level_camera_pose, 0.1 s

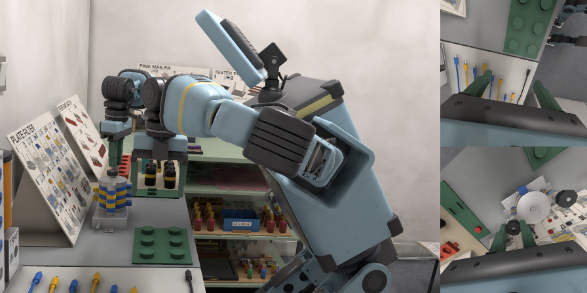R -274 326 1251, 0 100 0, -18 0 -98, 27. L -110 298 928, 0 100 0, 99 0 14, 88. Base. Camera 484, 2 20 98, 100 -9 0
R431581563500600500482500402027 L473574482500600500599500514088 B500500500

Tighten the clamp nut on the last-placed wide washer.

R431581563500600500439500421016 L473575482
